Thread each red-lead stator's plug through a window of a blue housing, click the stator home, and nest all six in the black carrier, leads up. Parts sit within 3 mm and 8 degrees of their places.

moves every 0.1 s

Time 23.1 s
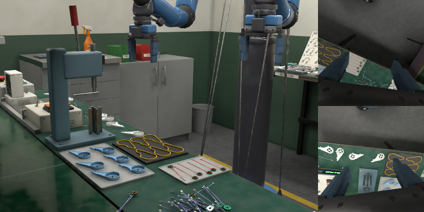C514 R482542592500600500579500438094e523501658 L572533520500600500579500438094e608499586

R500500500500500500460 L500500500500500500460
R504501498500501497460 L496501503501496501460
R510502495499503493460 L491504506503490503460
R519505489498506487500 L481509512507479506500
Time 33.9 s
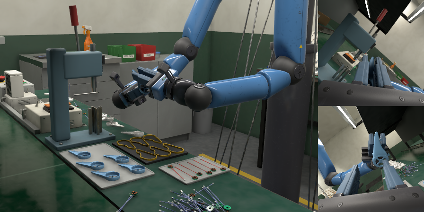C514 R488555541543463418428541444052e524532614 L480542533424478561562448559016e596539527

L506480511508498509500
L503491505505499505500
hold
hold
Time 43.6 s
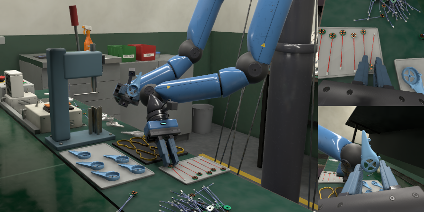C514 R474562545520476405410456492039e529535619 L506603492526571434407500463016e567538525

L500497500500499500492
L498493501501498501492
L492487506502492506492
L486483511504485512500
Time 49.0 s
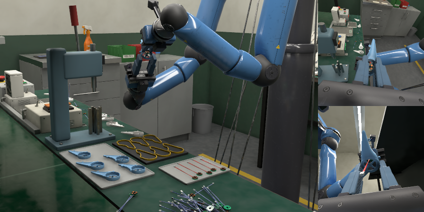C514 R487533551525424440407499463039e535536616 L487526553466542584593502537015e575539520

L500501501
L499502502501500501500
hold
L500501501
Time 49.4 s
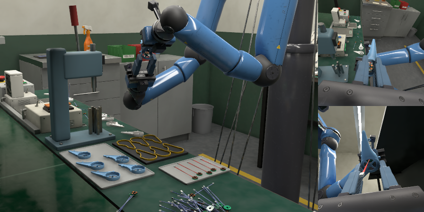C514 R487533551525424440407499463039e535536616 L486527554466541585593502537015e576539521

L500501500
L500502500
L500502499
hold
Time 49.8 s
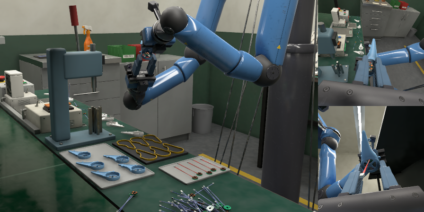C514 R487533551525424440407499463039e534536616 L487527553466541585593502536015e576539521

L501501499
hold
hold
L500500500
L500499500500500499510
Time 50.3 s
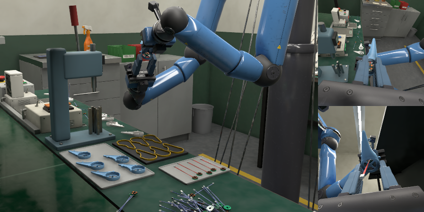C514 R487533551525424440407499463039e535536616 L487527553466541585593502537015e576539521

L500499500500500499505
hold
hold
hold
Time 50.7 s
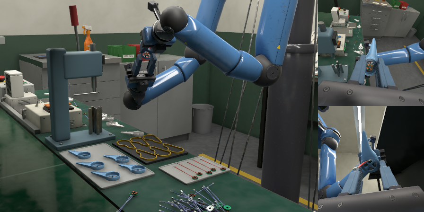C514 R487533551525424440407499463039e535536616 L487527553466541585593501537020e576539521

hold
hold
L500499500
L501498499
L501498498
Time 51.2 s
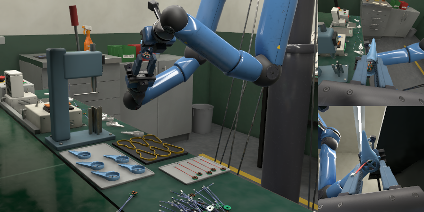C514 R487533551525424440407499463039e535536616 L487527553466541585593501537020e576539521

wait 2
L501499500
hold
L500500500
L500500500500500500488
hold
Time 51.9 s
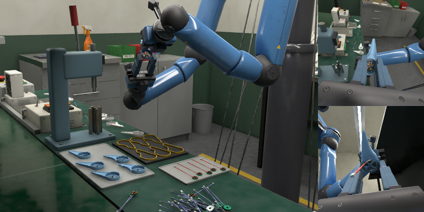C514 R487533551525424440407499463039e535536616 L487526553466541585593501537020e575539520

hold
hold
hold
hold
hold
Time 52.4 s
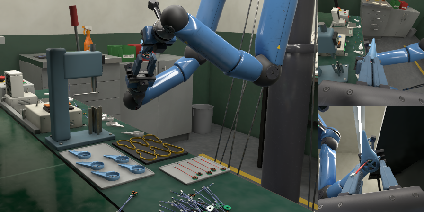C514 R487533551525424440407499463039e535536616 L487526553466541585593501537006e576539520

L499502501
L499503503500499500500
L499503503502495496500
L498503502503491493500
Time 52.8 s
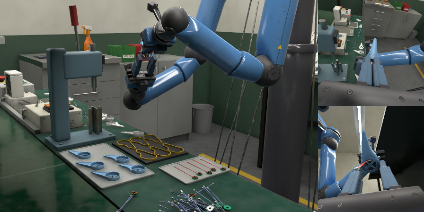C514 R487533551525424440407499463039e535536616 L486528554463541584591497541006e577539521

L498503502502493494500
L498504503501496497500
L498505504501498498500
L498506505
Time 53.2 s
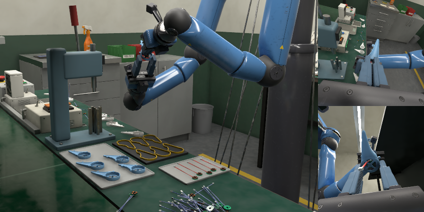C514 R487534552524424440407500463039e534536616 L486528554461541582588492546006e579539522

L498506505500500500500
L499506505
L499505504
hold
hold
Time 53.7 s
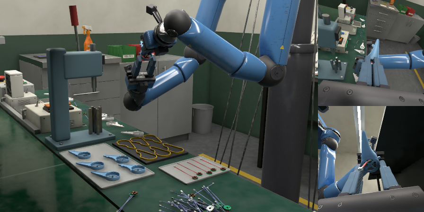C514 R487534552524424440407500463039e534536616 L486529555460540582588492546006e579540522

L499502501
L501499499
L502495494
L502493489499500500523
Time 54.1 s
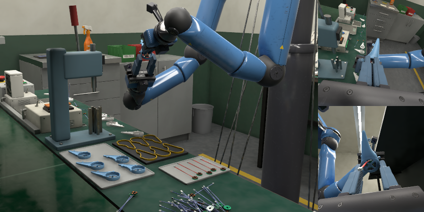C514 R487533551525424440407499463039e534536616 L486527553460541582588492546006e579539521

R501502499504500502500 L498499482498498499500
R501507499508500504500 L492510476497496498500
R502513499514499508500 L485523472496494498500
R503518498520499511500 L480533469495492497500
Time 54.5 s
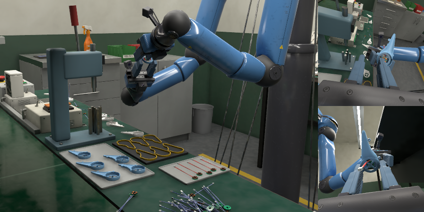C514 R488537551532437429408497462039e535537618 L481534541456546577584492553029e577539520

R503521498523499512500 L478537467495492497500
R503523498524499513500 L479537466494492497500
R502524498525499514500 L479537466494492497500
R502524499525499514500 L478538466494491497500
